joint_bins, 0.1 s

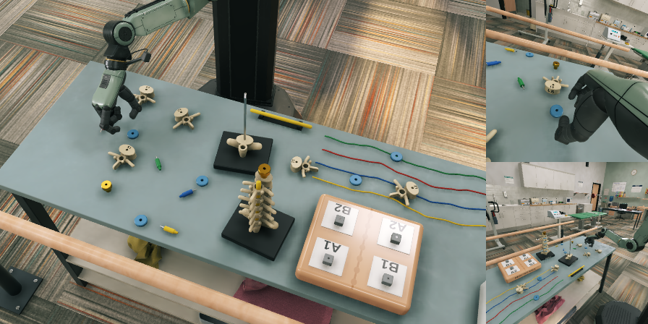R joints 35 11 84 26 -60 -9, 615 -229 32, 17 30 -94, 91 -42 3, 28, tips 22 24 129, 22 89 130, 8 53 90, -14 48 80. Torso joints 702. Base. Camera 1452 271 1097, -58 -10 -81, -18 98 1

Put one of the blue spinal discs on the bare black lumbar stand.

126 128 124 128 133 128 62 128 128 128 128 128 128 128 128 128 128 128 128 128 128 128 128
